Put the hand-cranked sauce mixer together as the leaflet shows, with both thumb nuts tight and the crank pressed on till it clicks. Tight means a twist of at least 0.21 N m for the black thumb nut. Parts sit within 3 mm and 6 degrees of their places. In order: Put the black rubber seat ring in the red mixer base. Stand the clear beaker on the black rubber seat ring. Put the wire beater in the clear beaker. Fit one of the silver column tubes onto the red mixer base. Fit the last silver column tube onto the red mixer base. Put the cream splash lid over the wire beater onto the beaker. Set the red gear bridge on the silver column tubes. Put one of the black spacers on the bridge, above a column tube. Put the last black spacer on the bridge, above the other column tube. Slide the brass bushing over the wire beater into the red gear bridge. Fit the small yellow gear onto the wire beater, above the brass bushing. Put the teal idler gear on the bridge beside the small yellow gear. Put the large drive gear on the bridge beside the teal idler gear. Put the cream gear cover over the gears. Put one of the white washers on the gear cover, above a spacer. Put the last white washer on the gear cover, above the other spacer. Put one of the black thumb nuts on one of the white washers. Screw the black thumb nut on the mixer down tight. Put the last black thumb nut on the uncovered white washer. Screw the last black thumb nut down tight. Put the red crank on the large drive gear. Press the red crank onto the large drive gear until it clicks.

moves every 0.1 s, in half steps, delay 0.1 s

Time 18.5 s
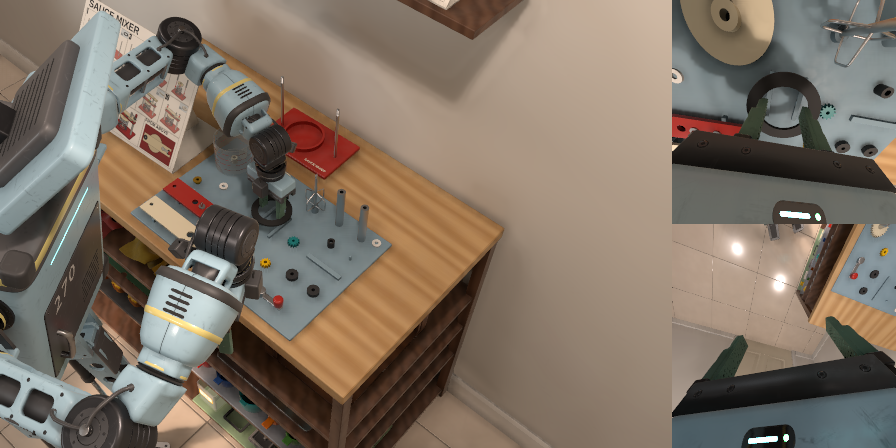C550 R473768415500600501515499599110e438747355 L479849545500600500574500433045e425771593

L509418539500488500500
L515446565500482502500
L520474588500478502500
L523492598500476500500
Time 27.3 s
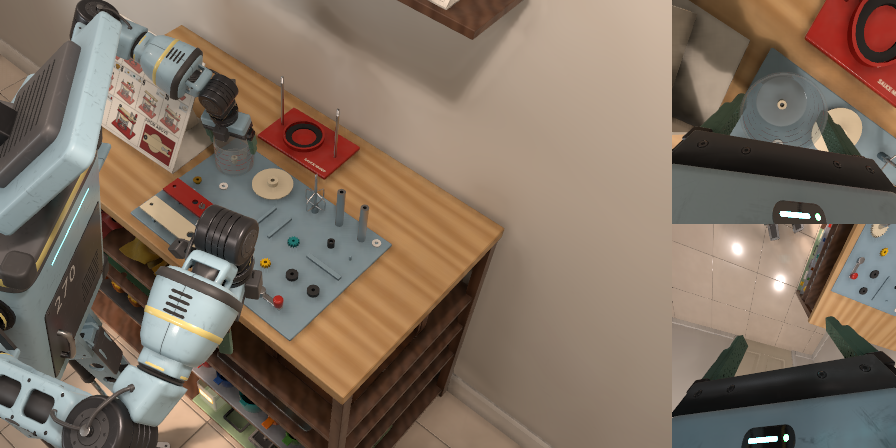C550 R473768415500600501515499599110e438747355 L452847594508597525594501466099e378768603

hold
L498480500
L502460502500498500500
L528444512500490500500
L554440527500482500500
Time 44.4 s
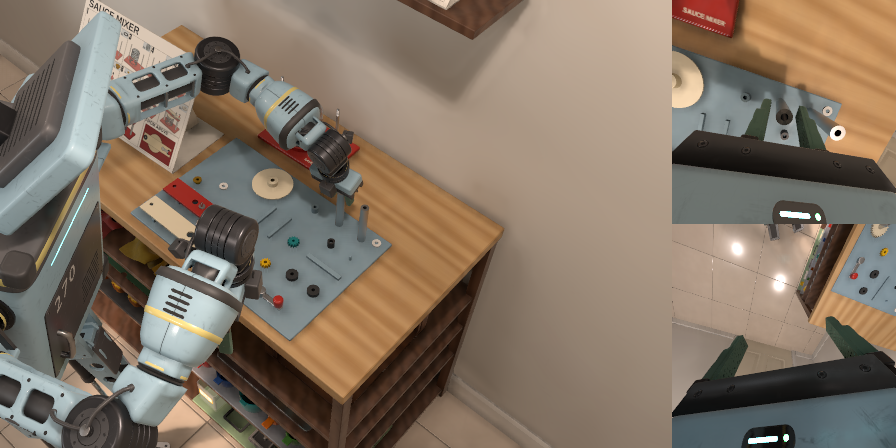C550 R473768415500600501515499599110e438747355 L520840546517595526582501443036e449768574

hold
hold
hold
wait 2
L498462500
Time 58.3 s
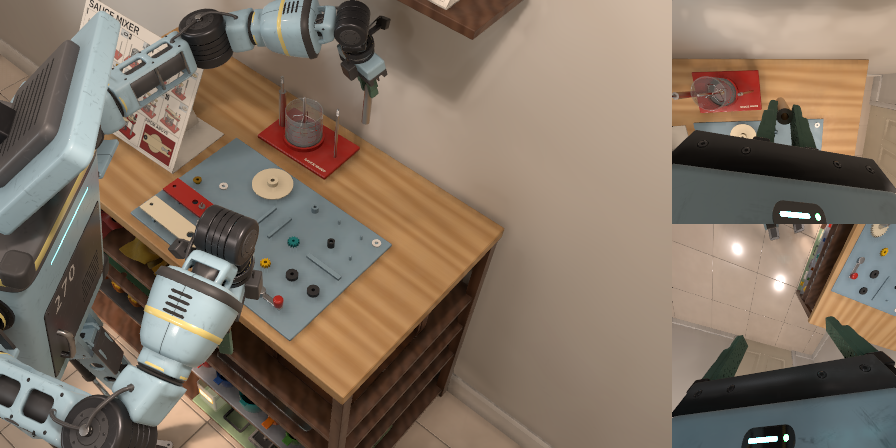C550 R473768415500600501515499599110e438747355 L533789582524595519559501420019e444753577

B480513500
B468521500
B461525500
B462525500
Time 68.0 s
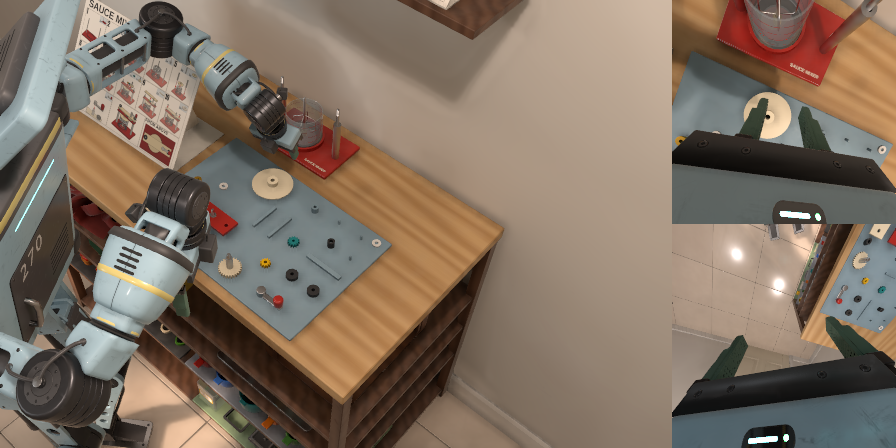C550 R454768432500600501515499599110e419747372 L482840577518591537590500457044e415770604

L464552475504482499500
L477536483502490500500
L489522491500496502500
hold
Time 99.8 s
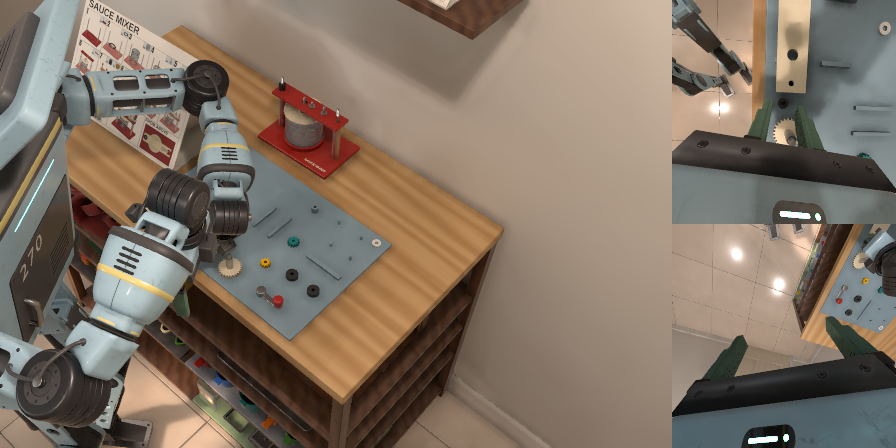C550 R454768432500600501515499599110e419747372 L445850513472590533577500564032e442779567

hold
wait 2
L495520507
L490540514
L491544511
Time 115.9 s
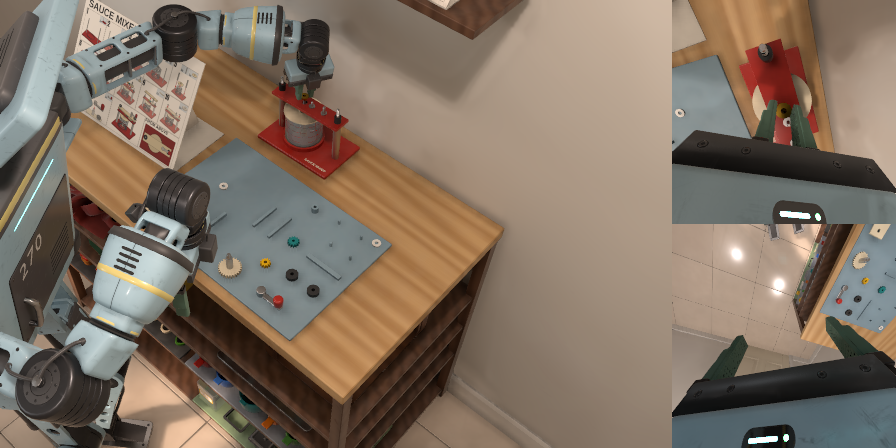C550 R454768432500600501515499599110e419746372 L495825618490596525593501536021e424764596

L500508500
L502516500
L502516500
L502512500
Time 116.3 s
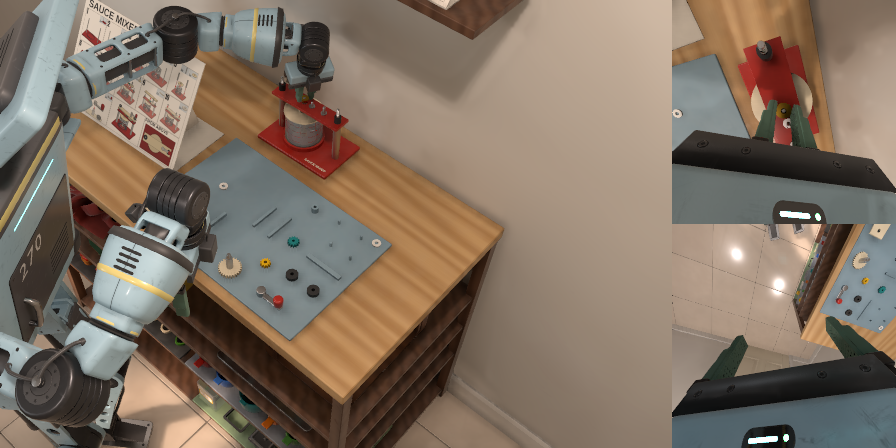C550 R454768432500600501515499599110e419746372 L495827618490596524593501536021e425765596

L500512498
L500512498
hold
hold
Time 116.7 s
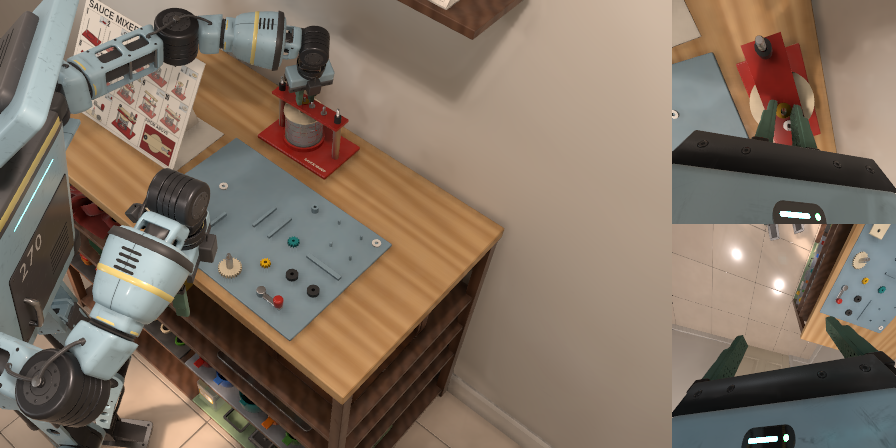C550 R454768432500600501515499599110e419746372 L495829617490596525593501536021e425766595

hold
L500502500500500500515
hold
hold
hold
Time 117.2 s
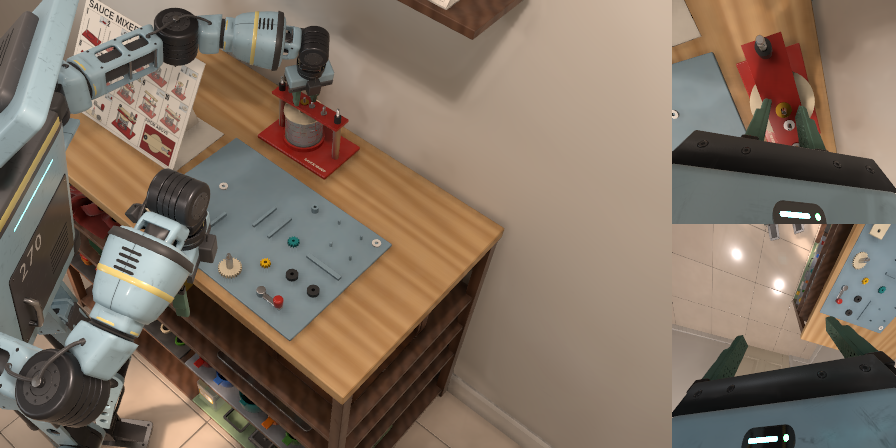C550 R454768432499600501515499599110e419747372 L495829617490596525593501536035e425766596

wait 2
L500470502
L498440498500498500500e495470505
L489434481502484500500e491466507
L479448464502470502500
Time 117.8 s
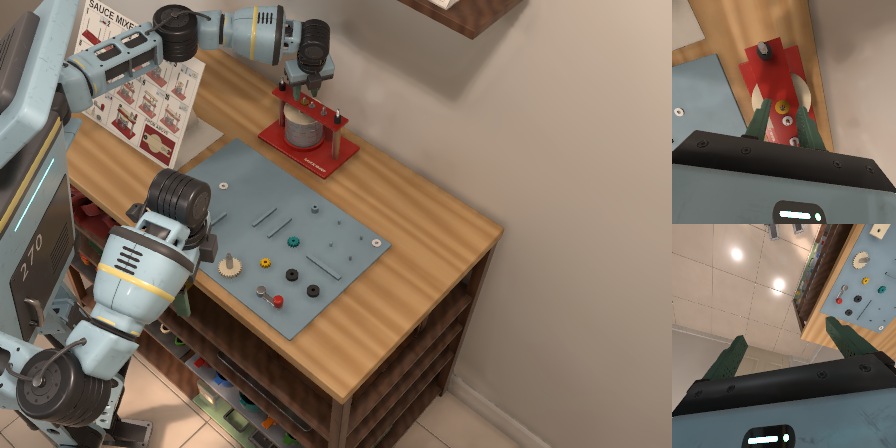C550 R454768432500600501515499599110e419746372 L495823617490596524593501536036e424763596

L471472451503466504500
L468490444502464502500
L465510438502462502500
L463522436503462504500
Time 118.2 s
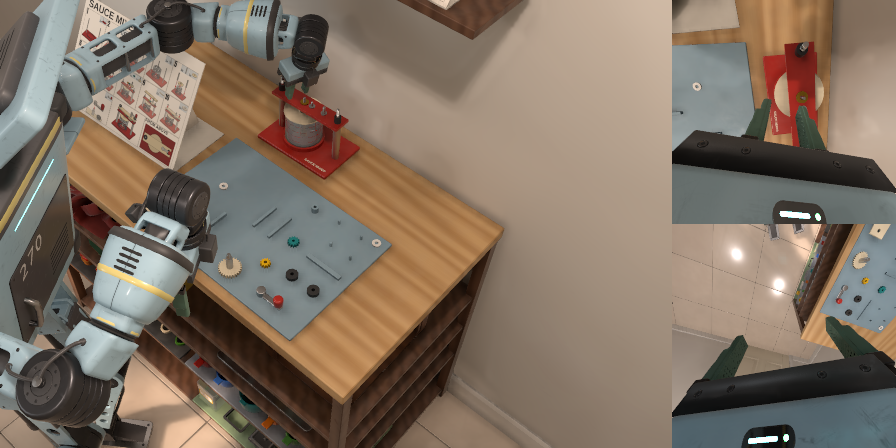C550 R454768432500600501515499599110e419747372 L490816607484596524582500558036e422760598

L461528435503462506500
L461532433503462504500e497506505
L460534431501464504500
L460532431501464504500
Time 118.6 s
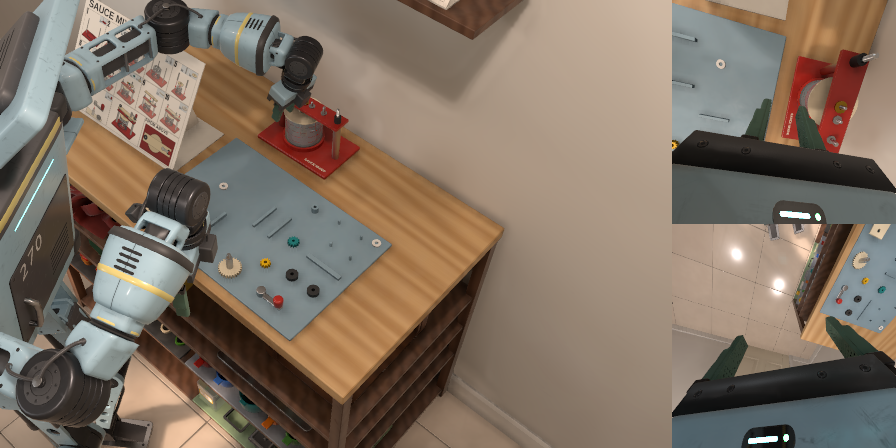C550 R454768432499600501515499599110e419747372 L481821593475595520562499579036e420762600

L460532429501462504500
L460532429501462504500
L460534429501462504500
L460534429501462504500
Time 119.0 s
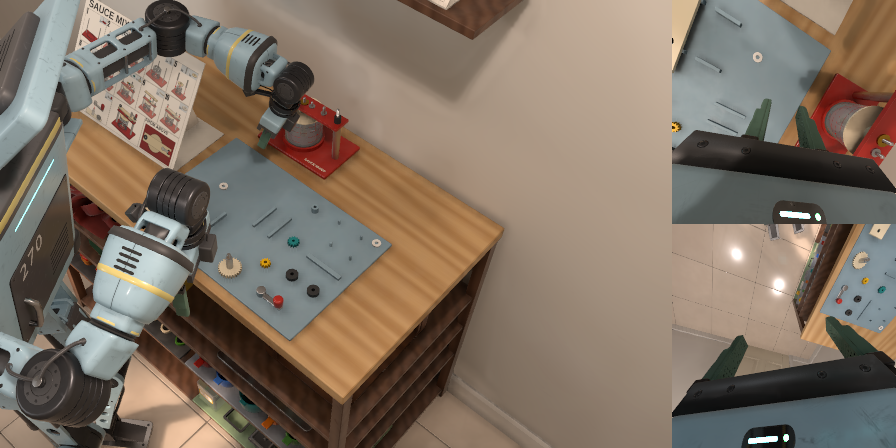C550 R454768432500600501515499599110e419747372 L472828577468594514537499593036e420765600

L460532431499464504500e502508498
L460530431499464504500e502506498
L460530431499462504500
L461534433499462504500
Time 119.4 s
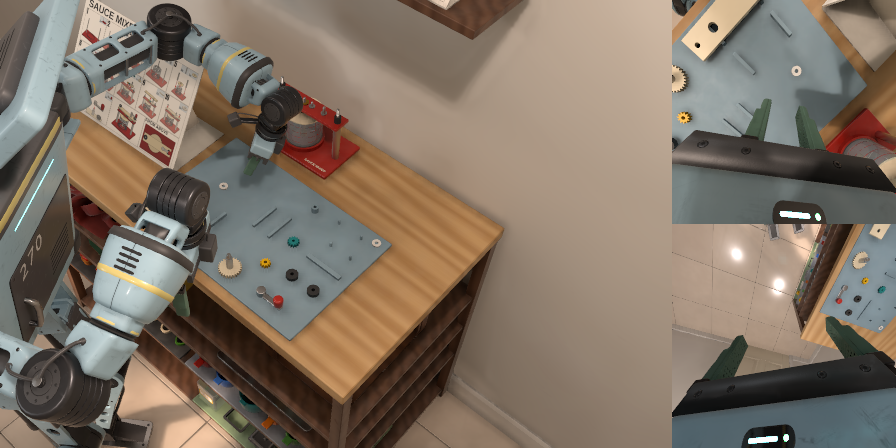C550 R454768432500600501515499599110e419746372 L464835562463593504510499599036e420767600

L463532436499462504500
L463534438499464504500
L466538440499464504500
L470538445499464504500
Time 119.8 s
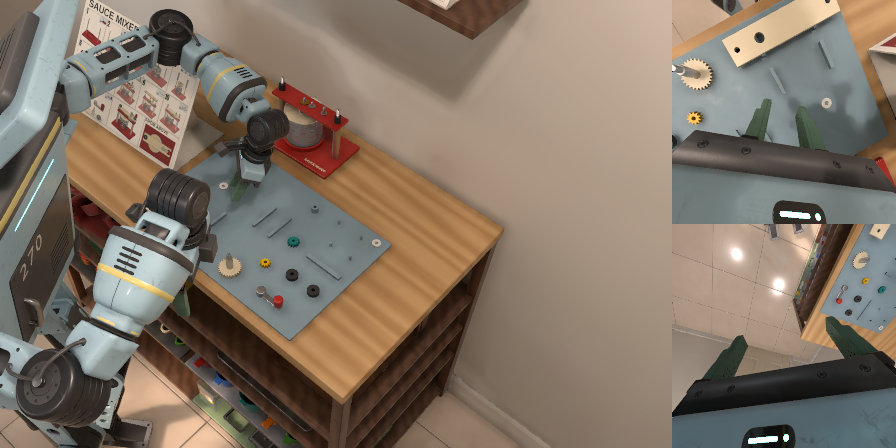C550 R454768432500600501515499599110e419747372 L455843547461592493482500598036e420771600

L476538459499468504500
L484534472498476502500
L492520487498488500500
L497506496e500496500
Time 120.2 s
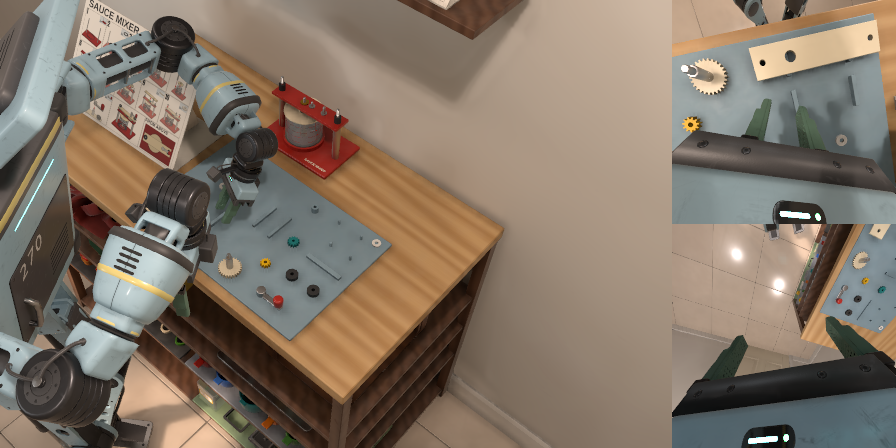C550 R454768432500600501515499599110e419747372 L450851538461591483459499591036e420775599

hold
hold
B501499500
B507495500
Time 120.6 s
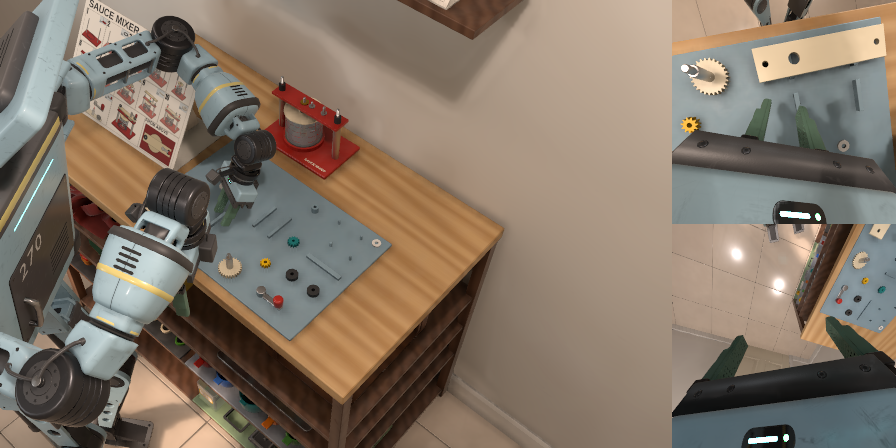C550 R454768432500600501515499599110e419746372 L449852537461591482458500591036e420774599

B519488500
B531480500
B540474500
B545471500
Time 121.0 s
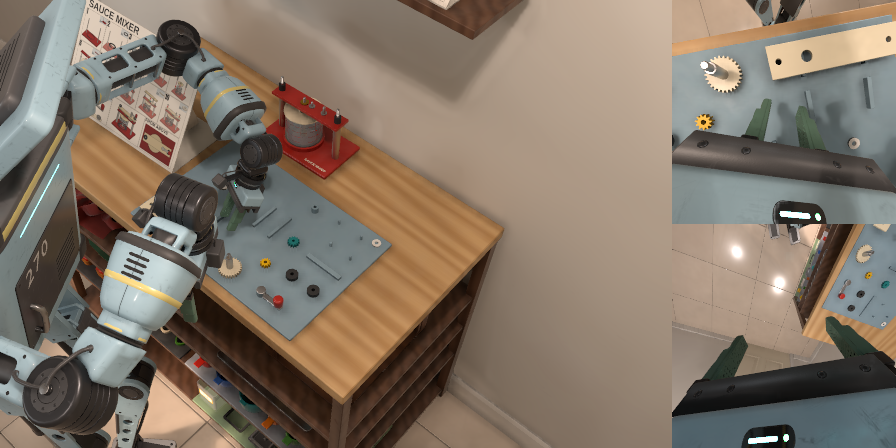C550 R460767427500600500515500599110e425746366 L455852532462591482458500591036e427774593

B545471501
B540475501
B531480500
B519488500
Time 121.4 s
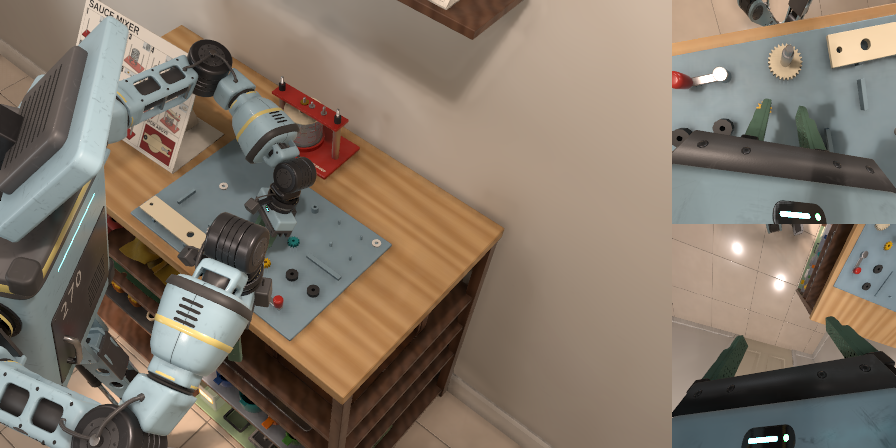C550 R479768410499600501515499599110e443746351 L473852516461591483458500591036e444774578

hold
hold
L492518497 B500500500
L496538486
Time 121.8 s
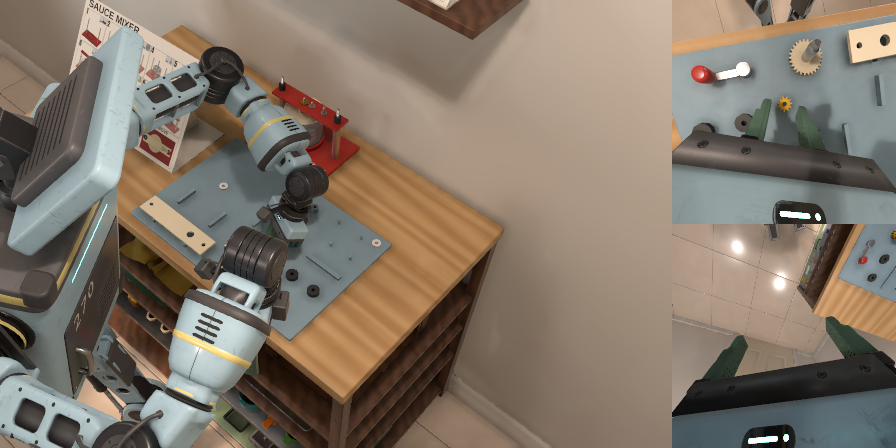C550 R482768408500600501515499599110e447746347 L477852513462591482458500591036e449775574

L502540486
L503528494
L498516502
L496512503
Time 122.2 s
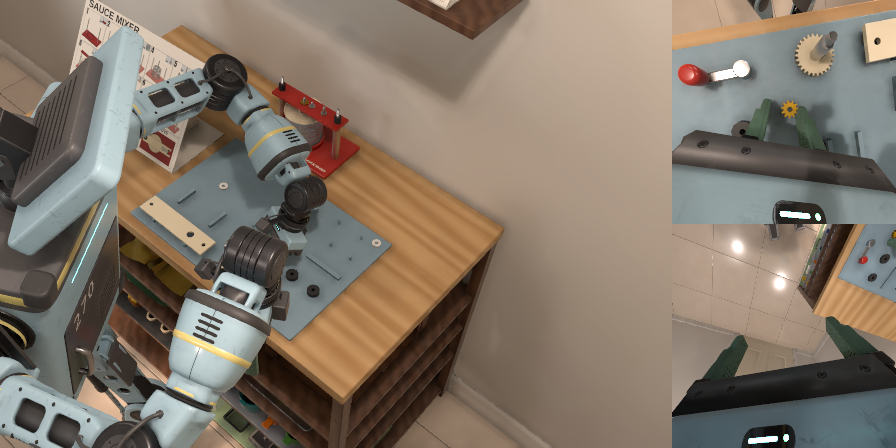C550 R484768407499600501515499599110e448747347 L478859510461590483458500591036e450778572

L498510500500500500476
hold
hold
hold
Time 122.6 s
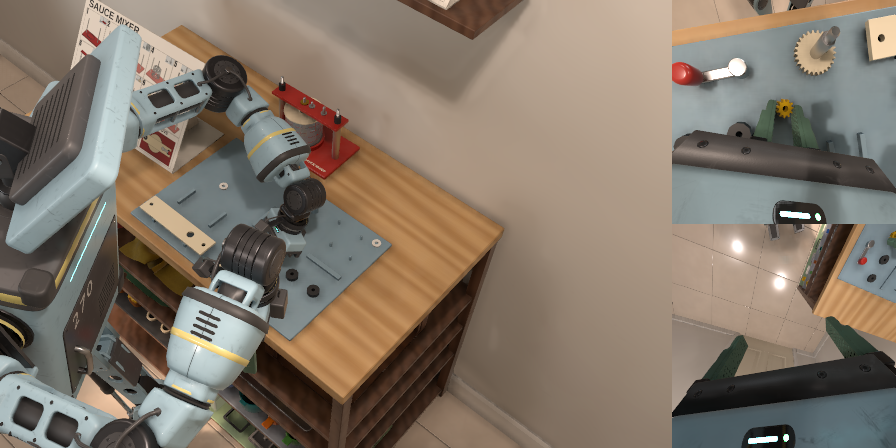C550 R483768407499600501515499599110e448747347 L477861511461591483458499591021e451779572

hold
hold
hold
L500482500
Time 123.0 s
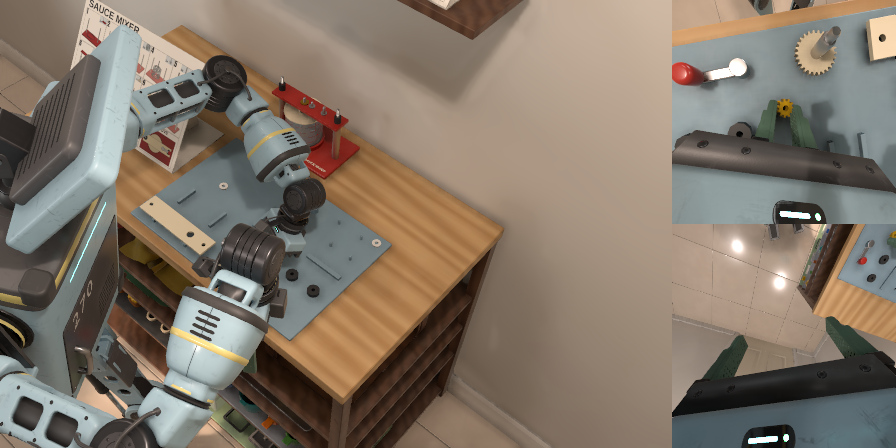C550 R483768407500600501515499599110e448746347 L477861511462591482458500591020e451778572

L501460504500498500500
L502444518500486500500
L505440536500472500500
L507446550500466502500
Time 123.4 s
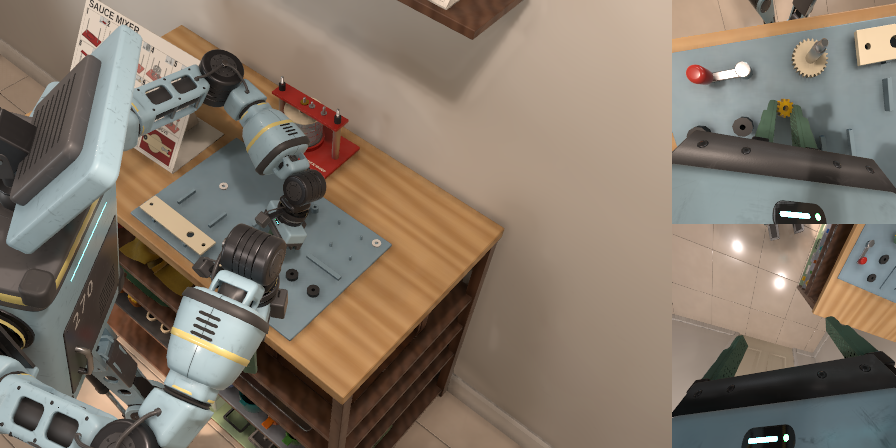C550 R483768407500600501515499599110e448746347 L478851513463591480451500587020e445774577

L508456557500466502500
L508464561500464500500
L509470565500464500500
L509474565500464500500
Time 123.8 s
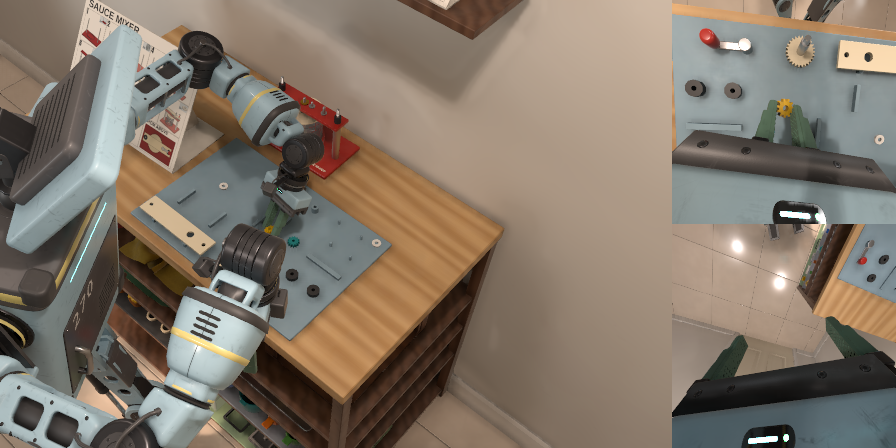C550 R483768407499600501515499599110e448747347 L479843525469591472432500573020e436771584

L509478569500464500500
L510478571500464500500
L510478571500466500500
L510476573500466500500
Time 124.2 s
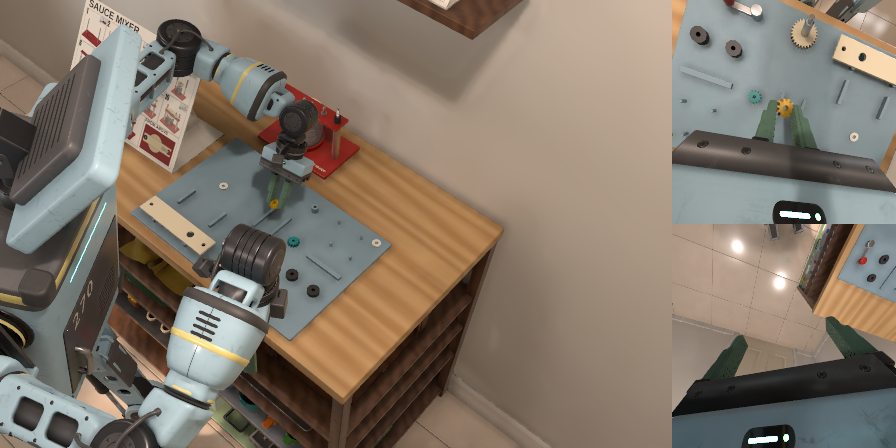C550 R483768407500600501515499599110e448746347 L482837542479591463413500549020e422768590

L510476573500464500500
L512476573500464500500
L510478573500464500500
L510478575502464500500
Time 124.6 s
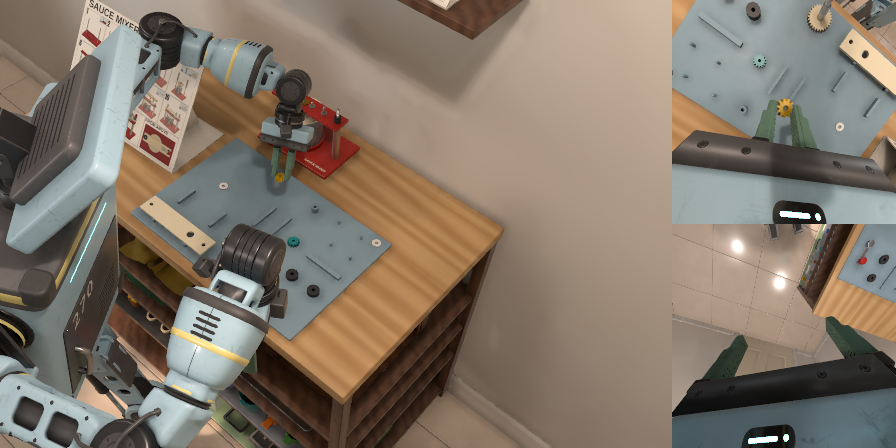C550 R483768407500600501515499599110e448746347 L484832556488591459404500527020e416767592

L510476575502466500500
L512476575500466500500
L512476575500464500500
L510478573500464500500
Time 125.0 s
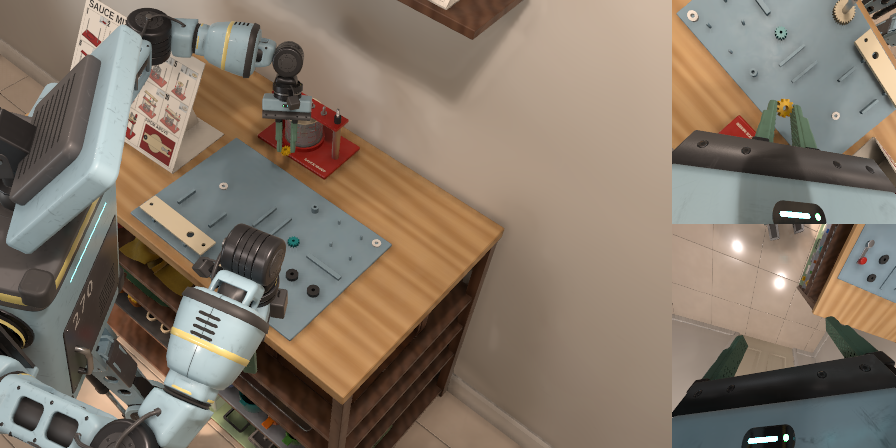C550 R483768407500600501515499599110e448746347 L486827573500591458400500500020e410766594

L510476573500464500500
L510478571500464500500
L510478571502464500500
L510478571502464500500
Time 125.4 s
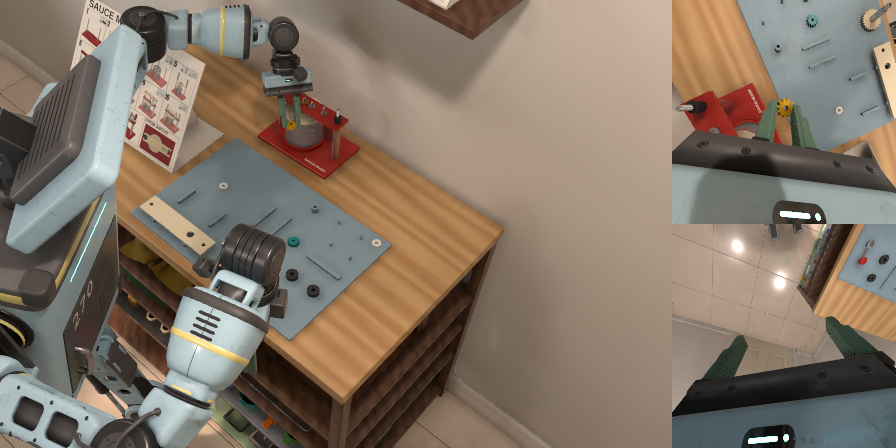C550 R483768407500600501515499599110e448746347 L489821591513591460405500469020e407765594

L509480569500464500500
L511484567500464500500
L511492565502466500500
L508502561502466500500
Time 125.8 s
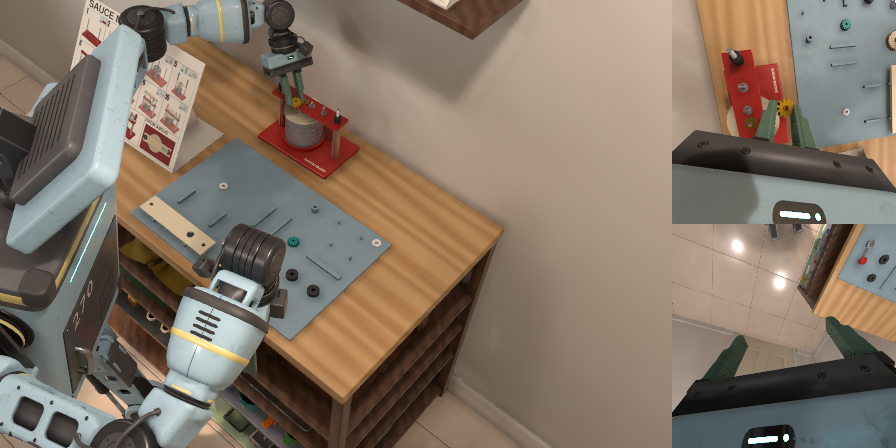C550 R483768407500600501515499599110e448746347 L491817604522591464415500447020e408764594

L508510555500464500500
L508514543500470500500
L506514531500476500500
L503512520502484500500
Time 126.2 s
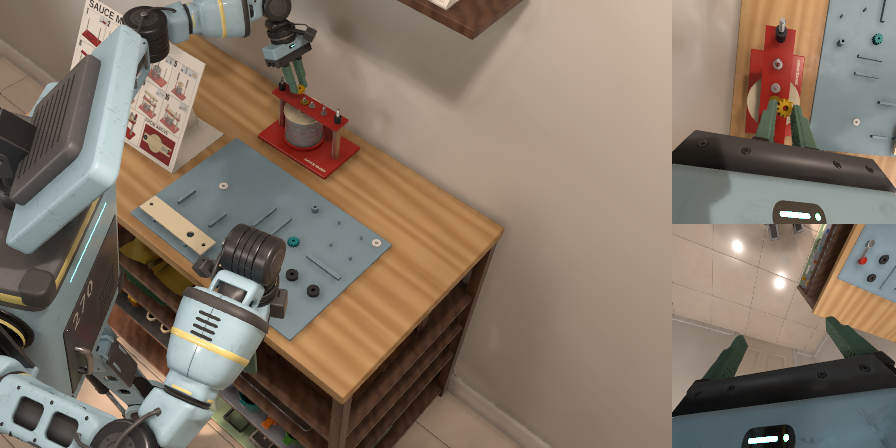C550 R483768407500600501515499599110e448746347 L493819616530591471431500428020e409765594

L501510510502492500500
L501506504500496500500
hold
hold
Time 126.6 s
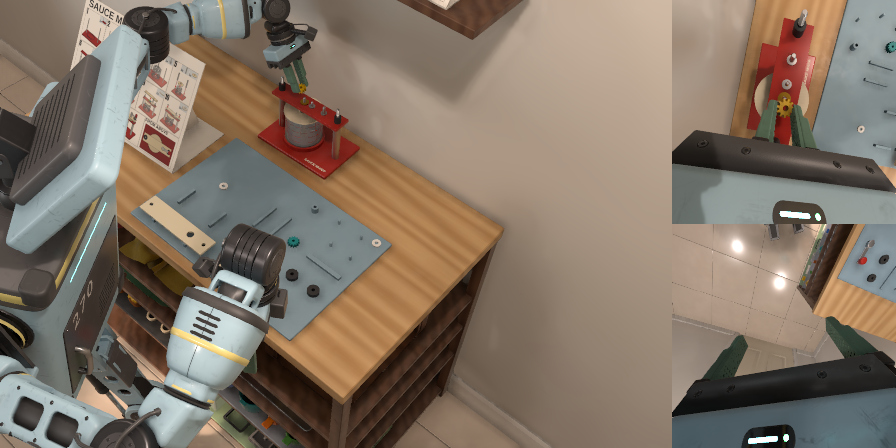C550 R483768407500600501515499599110e448746347 L493821619532591474437500422020e409765594

hold
hold
L503504495493500505500
L507508491487500510500
L509508491485500512500
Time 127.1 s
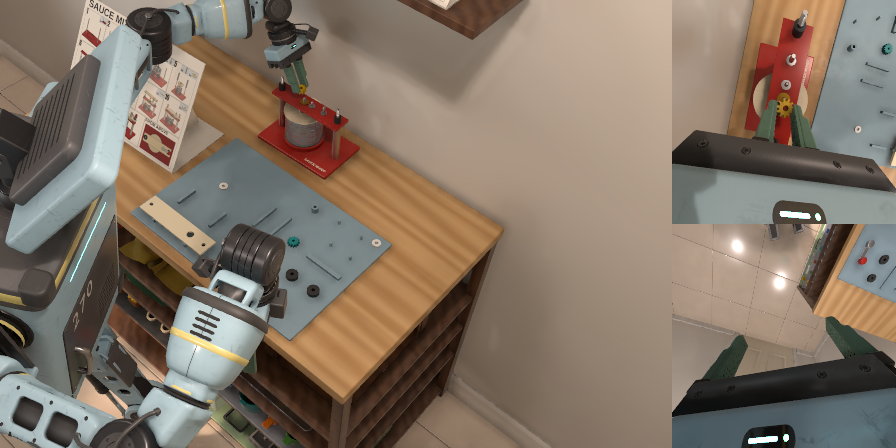C550 R483768407500600501515499599110e448746347 L493821619530591471437496422020e411765593

L509508493485500512500
L507510495491500507500
L503510495
L500510500
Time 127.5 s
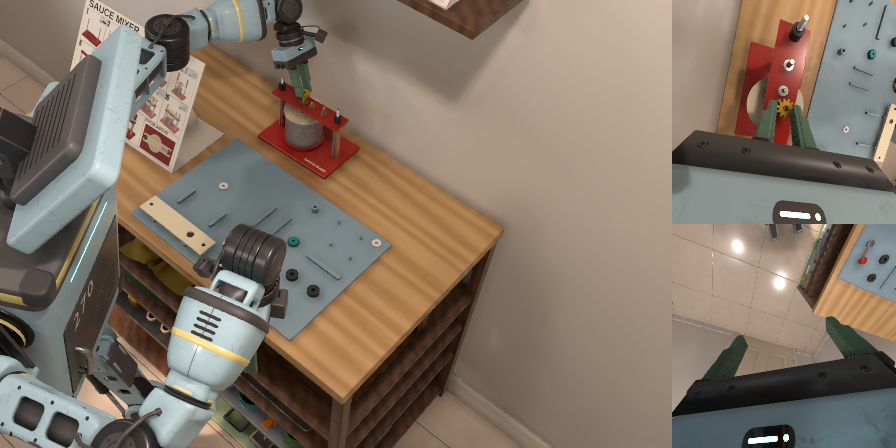C550 R483768407499600501515499599110e448746347 L495824617524590463438485423020e420767591

L500510500
L500510500
L502510500
hold
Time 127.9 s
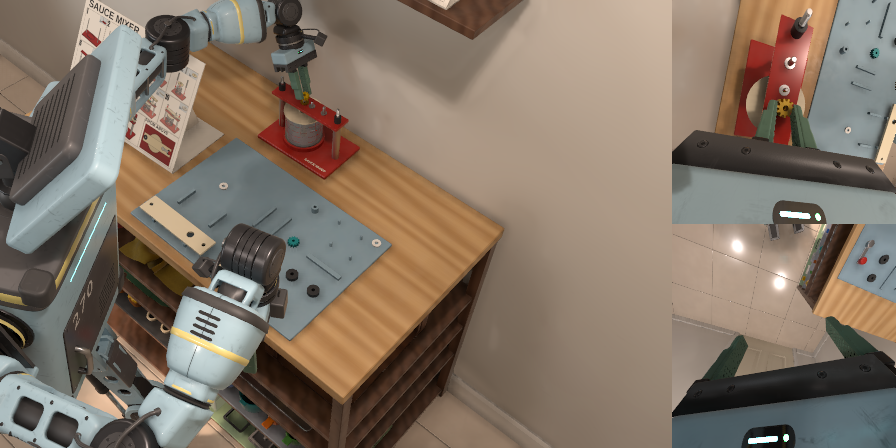C550 R483768407500600501515499599110e448746347 L495826617524590464438485423020e421768591

hold
L498500500
hold
hold
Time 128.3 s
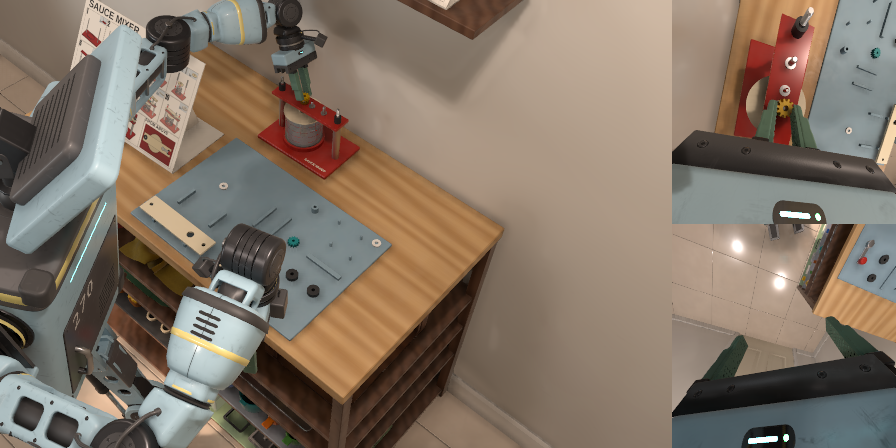C550 R483768407500600501515499599110e448746347 L495826617524590464438485423020e421768591

L500506500
L500512500
L500510500
hold
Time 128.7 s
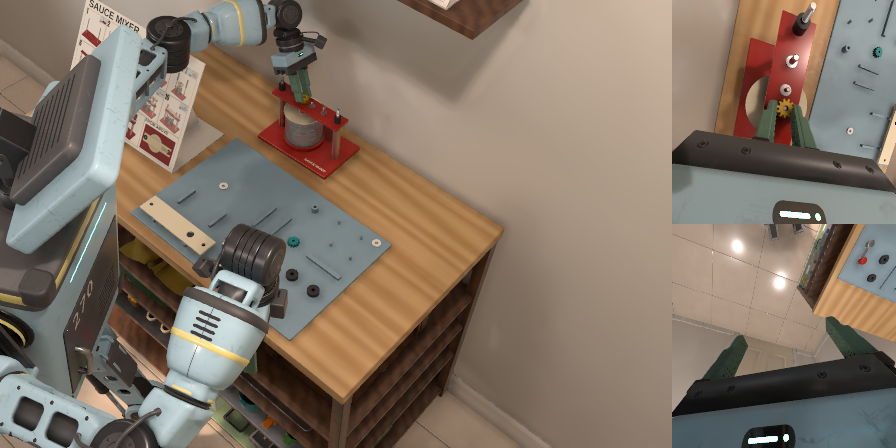C550 R483768407500600501515499599110e448746347 L495828617524590464438485423020e421768591

hold
L500500500498500500510
hold
hold
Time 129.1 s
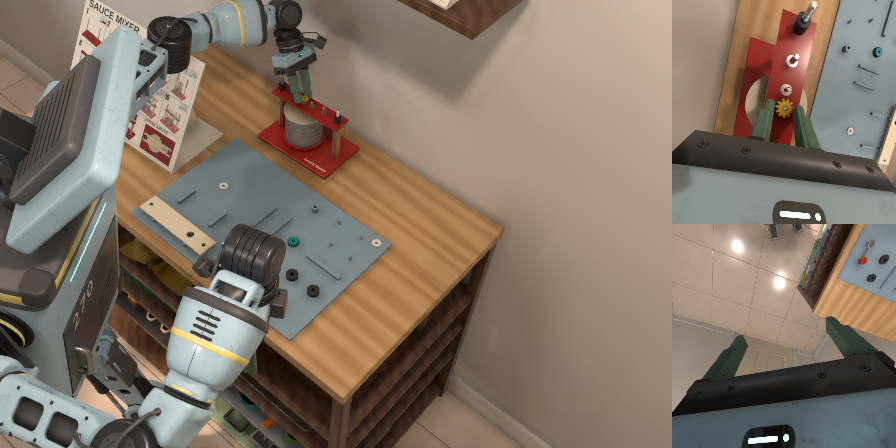C550 R483768407500600501515499599110e448746347 L495828617524590463438484423030e421768591

hold
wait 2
L500472500
L501446496502502500510
L500438470502514498500
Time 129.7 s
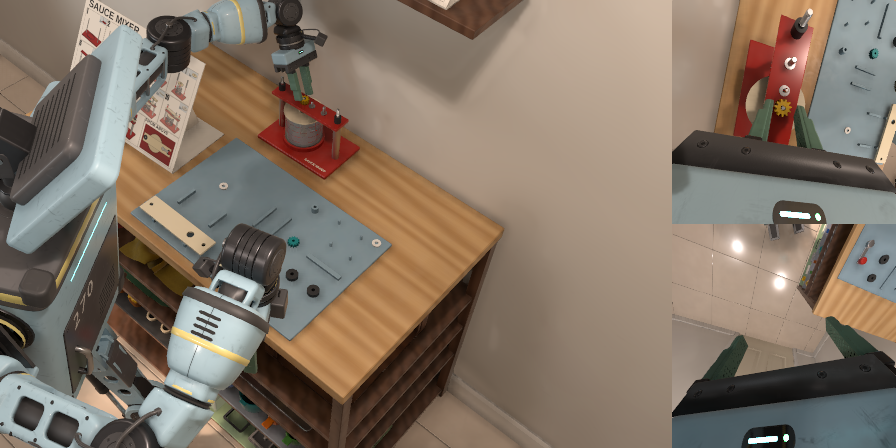C550 R483768407499600501515499599110e448747347 L495824617524590463438485423030e421768591

L498446438501526496500
L497474416501530494500
L495504406501532494500
L497526404501530494500
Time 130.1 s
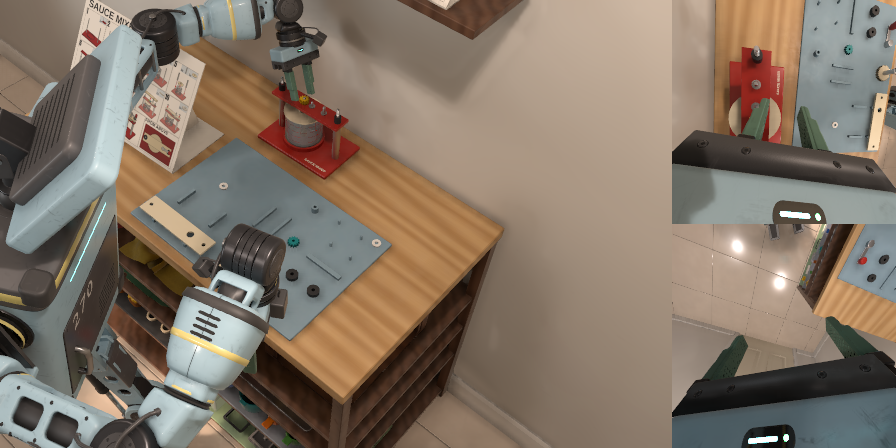C550 R483768407499600501515499599110e448746347 L495816600519590460422489438040e412765593

L497538404499528494500
L497544406499528496500
L497544406499528496500
L497542406499528496500
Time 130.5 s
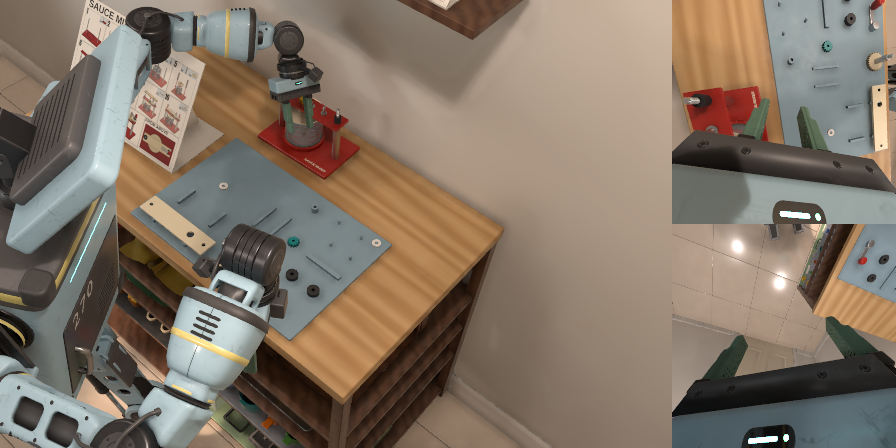C550 R483768407499600501515499599110e448747347 L494824582514589457412492454040e410765594

L495542406500528498500
L497542406502528498500
L498544407501526496500
L498544407501528496500
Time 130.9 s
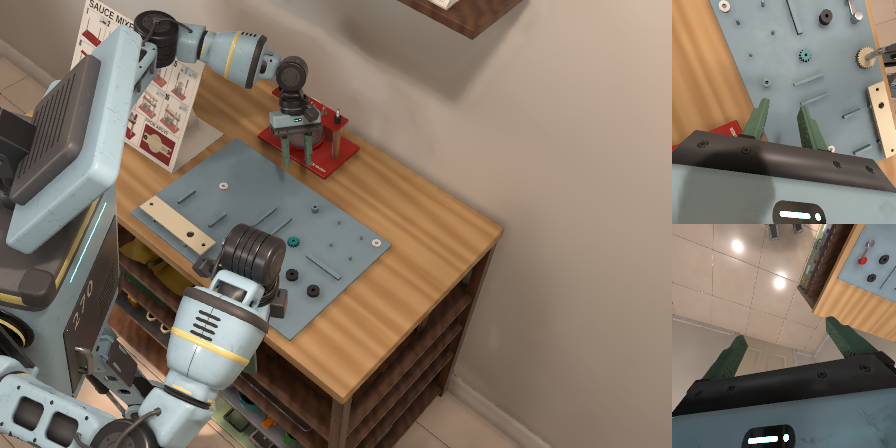C550 R483768407500600501515499599110e448746347 L493833560507589456404494474040e414767593

L496544408501528496500
L496546410501528496500e543512486
L497548416502528498500
L499544430502526498500
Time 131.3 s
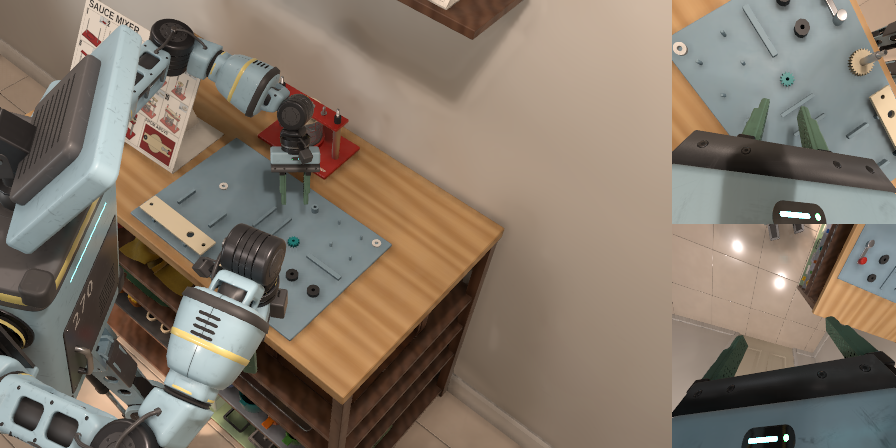C550 R483768407500600501515499599110e448746347 L492843540500590456400498495040e422770590

L497542448504522497500
L500528472502512498500
L498518488502506498500
hold
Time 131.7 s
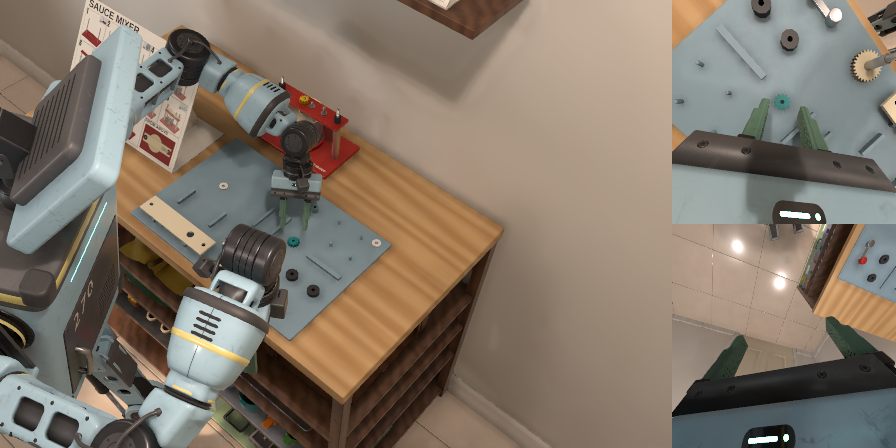C550 R483768407500600501515499599110e448746347 L492851531495591458400499509040e430773587

L500502500
hold
hold
hold
L501520490
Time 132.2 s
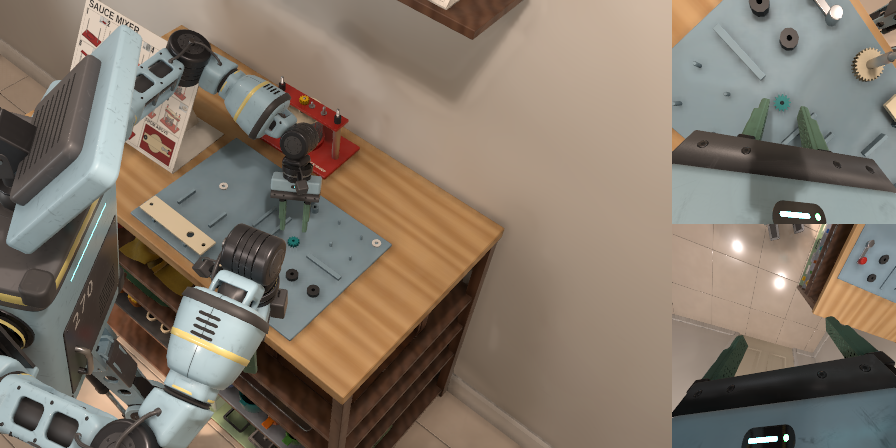C550 R483768407500600501515499599110e448746347 L492852530496591458400499509040e430774587

L502540482
L502540486
L501528496
L500518500
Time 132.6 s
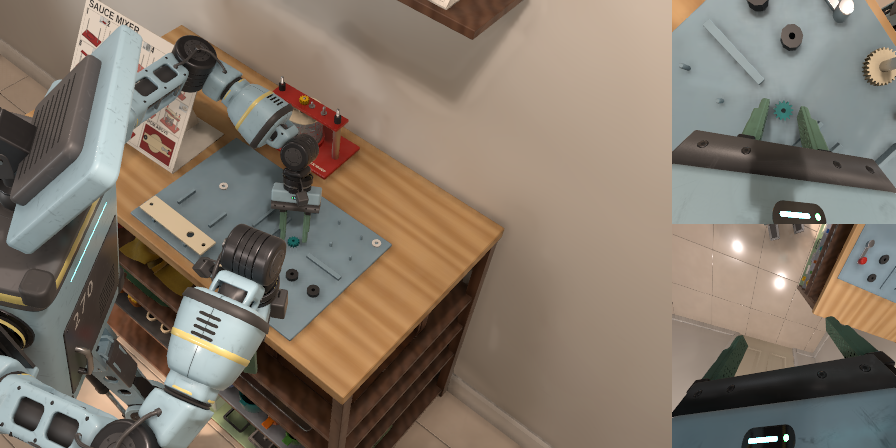C550 R483768407499600501515499599110e448747347 L492859528495591458400499509040e433776585

L500512500
L500506500
hold
hold
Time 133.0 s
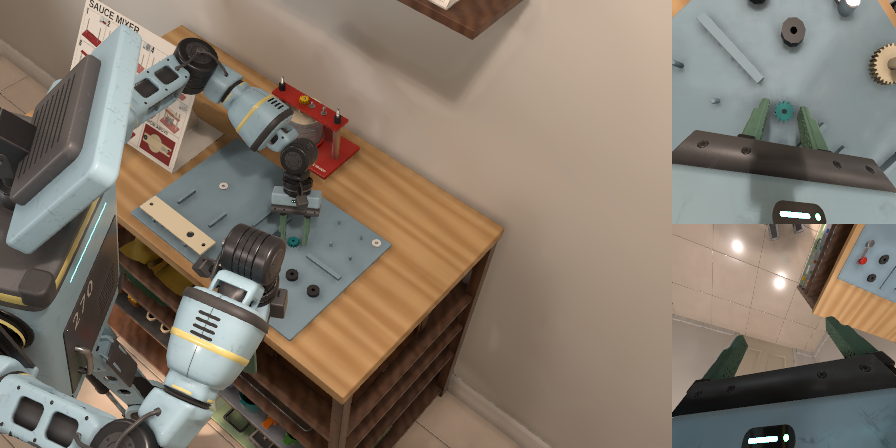C550 R483768407500600501515499599110e448746347 L492861528496591458400499509040e434777584

L500500500500500500475
hold
hold
hold
hold
